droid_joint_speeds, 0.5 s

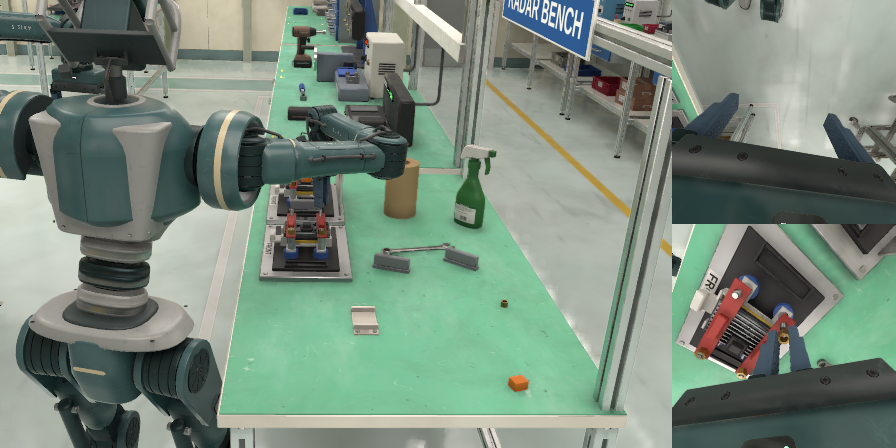R joints 82 51 -84 93 -95 90 -25, 496 -270 968, 0 0 -100, 92 -39 0, 13. L joints -15 127 37 123 -51 84 -132, 328 256 1162, 0 0 -100, 0 100 0, 110. Torso joints 429. Base. Camera -1142 -662 1619, 90 19 -39, 22 -97 3

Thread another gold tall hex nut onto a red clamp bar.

[-0.06, -0.01, -0.02, -0.01, -0.05, -0.07, 0.00, 1.00, 0.00, 0.00, 0.00, 0.00, 0.00, 0.00, 0.00, 0.00, 0.000, 0.000, 0.000, 0.000]
